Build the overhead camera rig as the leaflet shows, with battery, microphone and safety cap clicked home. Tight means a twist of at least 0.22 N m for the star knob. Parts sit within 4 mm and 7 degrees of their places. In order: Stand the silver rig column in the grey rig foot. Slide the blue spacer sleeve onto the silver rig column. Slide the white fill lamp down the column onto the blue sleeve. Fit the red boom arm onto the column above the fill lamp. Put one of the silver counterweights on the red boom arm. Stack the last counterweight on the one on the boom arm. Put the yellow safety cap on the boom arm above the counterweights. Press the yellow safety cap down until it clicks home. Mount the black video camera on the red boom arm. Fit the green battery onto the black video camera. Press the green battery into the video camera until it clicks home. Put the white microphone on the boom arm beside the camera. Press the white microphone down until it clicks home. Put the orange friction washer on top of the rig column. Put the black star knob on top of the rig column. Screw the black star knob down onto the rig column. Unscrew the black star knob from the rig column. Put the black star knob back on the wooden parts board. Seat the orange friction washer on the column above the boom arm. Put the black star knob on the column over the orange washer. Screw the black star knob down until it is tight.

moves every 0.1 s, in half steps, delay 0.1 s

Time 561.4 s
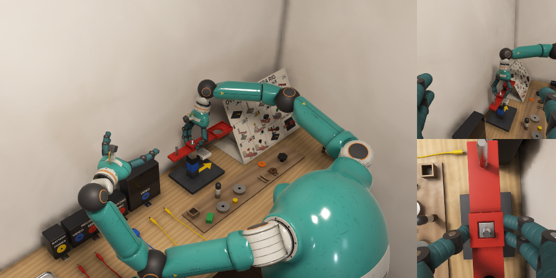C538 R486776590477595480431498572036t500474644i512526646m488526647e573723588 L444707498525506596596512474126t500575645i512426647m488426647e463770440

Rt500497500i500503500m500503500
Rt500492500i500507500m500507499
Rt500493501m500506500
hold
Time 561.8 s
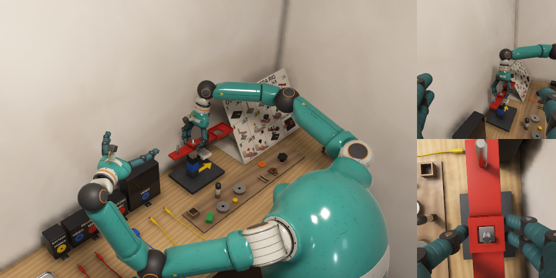C538 R486777590478595480431498572045t500469644i512530646m488530647e573723588 L444707498525506597596512474126t500575645i512426647m488426647e463770440

Rm500502500
hold
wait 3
R503498501
R509478505498502501500
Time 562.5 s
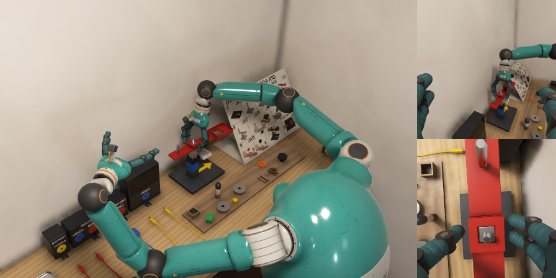C538 R486777590478595480431498572054t500464645i512535646m488535647e573723588 L444707498525506597596512474126t500575645i512426647m488426647e463770440

R518456512499506503500t500496500i500505500m500504500
R544452520498522505500t500487500i500513500m500513500
R570462524497540508500
R583468524496550511500
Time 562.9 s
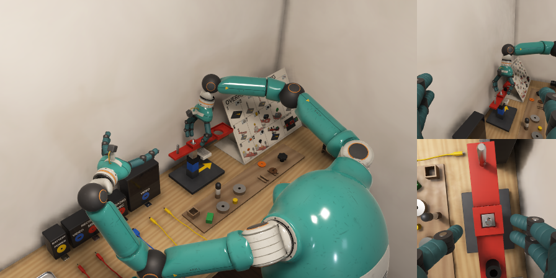C538 R491770593474595482437498577063t500459646i512539647m488539647e580719592 L444707498525506597596512474126t500575645i512426647m488426647e463770440

R585472523495554513500i500504500
R584474521494554511500e619464521
R584474521494554511500
R584472521496554511500
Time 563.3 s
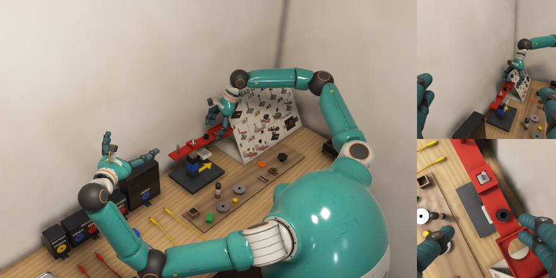C538 R507764598461592490467496594079t500452645i512547646m488547647e607711600 L445706499525506596596512474126t500575645i512426647m488426647e463770440

R584476521498554510500
R582474522500554511500
R582472522501554513500
R580472521503552512500
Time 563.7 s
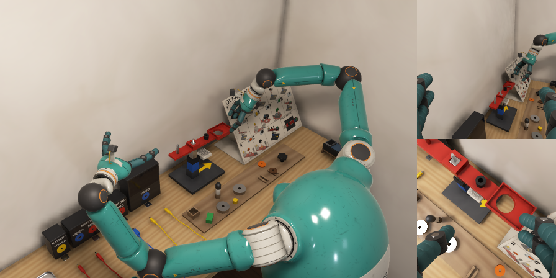C538 R527757604452587509513497599079t500451645i512548647m488547647e630706599 L444707499525506596596512474126t500575645i512426647m488426647e463770440

R580474521505554511500
R580474523505554511500
R580474523505554511500
R577476520505554511500
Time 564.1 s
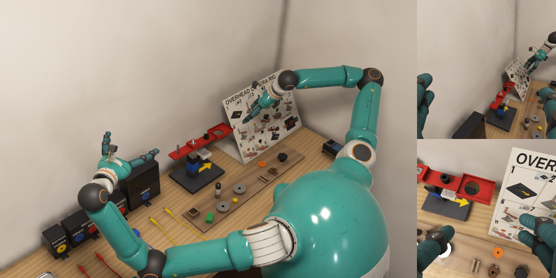C538 R545751609452582531551497586079t500451645i512548647m488547647e648706595 L444707498525506596596512474126t500575645i512426647m488426647e463770440

R568482520507550510500
R546502514505538506500
R523522507503526503500
R508522503501514502500
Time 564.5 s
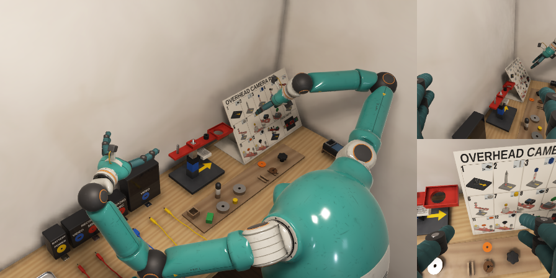C538 R560748614460577550578500563079t500451645i512548647m488547647e657708592 L445706498525506596596512474126t500575645i512426647m488426647e463770440

hold
hold
hold
hold
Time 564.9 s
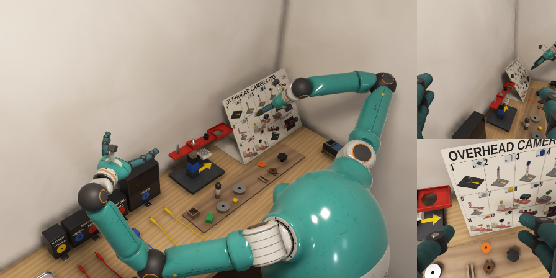C538 R561751614463577552582500558079t500451645i512548647m488547647e657708592 L444707499525506597596512474126t500575645i512426647m488426647e463770440

B501503500
B503509500
B505516500
B506522500
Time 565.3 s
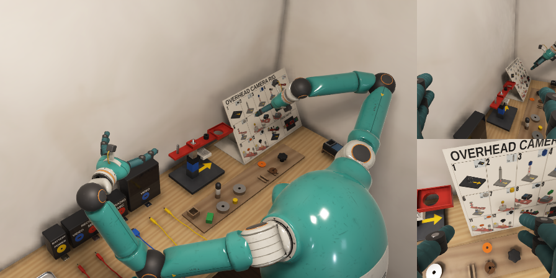C538 R560751614463577552581500558079t500451645i512548647m488547647e655708592 L444706498525507596596512474126t500575645i512426647m488426647e462770439

B508526500
B509530499
R500500500 B510533499
B511534500
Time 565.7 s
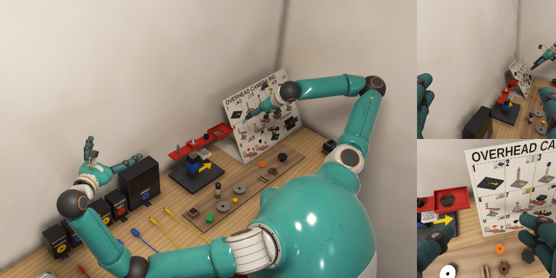C538 R548751607463577552582500558079t500451645i512548647m488547647e645708586 L431706492526507596596512474126t500575645i512426647m488426647e451770434

B511534500
B510533500
B509531500
B509528500
